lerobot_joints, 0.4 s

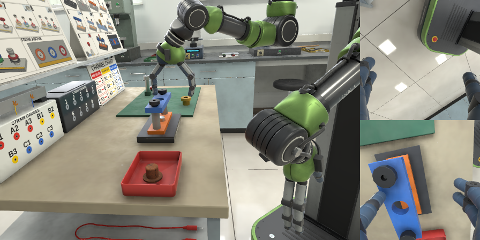R joints 7 -3 110 -25 -76 -142, 487 -314 924, 0 0 -100, -70 71 0, 102, tips 0 -61 145, 12 58 147, -12 57 147. L joints -13 28 32 16 -113 25, 419 115 740, -30 7 -95, -94 -19 28, 126, tips 0 75 145, 12 -74 147, -12 -74 147. Torso joints 716. Base. Camera 884 341 1114, -50 -79 -36, -83 55 -5
{"right_j1.pos": 6.8, "right_j2.pos": -2.8, "right_j3.pos": 110.4, "right_j4.pos": -24.6, "right_j5.pos": -75.6, "right_j6.pos": -142.0, "right_grip.pos": 81, "right_thumb_x.pos": 0.0, "right_thumb_y.pos": -61.0, "right_thumb_z.pos": 145.1, "right_index_x.pos": 11.5, "right_index_y.pos": 57.9, "right_index_z.pos": 146.5, "right_middle_x.pos": -11.5, "right_middle_y.pos": 57.4, "right_middle_z.pos": 146.7, "left_j1.pos": -12.9, "left_j2.pos": 27.5, "left_j3.pos": 31.6, "left_j4.pos": 16.0, "left_j5.pos": -113.5, "left_j6.pos": 25.0, "left_grip.pos": 100, "left_thumb_x.pos": 0.0, "left_thumb_y.pos": 75.2, "left_thumb_z.pos": 145.4, "left_index_x.pos": 11.5, "left_index_y.pos": -74.1, "left_index_z.pos": 146.5, "left_middle_x.pos": -11.5, "left_middle_y.pos": -74.1, "left_middle_z.pos": 146.5, "t1.pos": 715.6, "forward.pos": 0.0, "left.pos": 0.0, "turn_left.pos": 0.0}

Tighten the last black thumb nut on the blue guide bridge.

{"right_j1.pos": 9.9, "right_j2.pos": -1.9, "right_j3.pos": 109.3, "right_j4.pos": -22.1, "right_j5.pos": -73.7, "right_j6.pos": -146.1, "right_grip.pos": 75, "right_thumb_x.pos": 0.0, "right_thumb_y.pos": -55.6, "right_thumb_z.pos": 145.4, "right_index_x.pos": 11.5, "right_index_y.pos": 53.9, "right_index_z.pos": 146.5, "right_middle_x.pos": -11.5, "right_middle_y.pos": 53.4, "right_middle_z.pos": 146.7, "left_j1.pos": -12.9, "left_j2.pos": 27.7, "left_j3.pos": 31.2, "left_j4.pos": 16.0, "left_j5.pos": -113.4, "left_j6.pos": 24.9, "left_grip.pos": 100, "left_thumb_x.pos": 0.0, "left_thumb_y.pos": 75.2, "left_thumb_z.pos": 145.4, "left_index_x.pos": 11.5, "left_index_y.pos": -74.1, "left_index_z.pos": 146.5, "left_middle_x.pos": -11.5, "left_middle_y.pos": -74.1, "left_middle_z.pos": 146.5, "t1.pos": 715.6, "forward.pos": -0.2, "left.pos": 0.0, "turn_left.pos": 0.0}
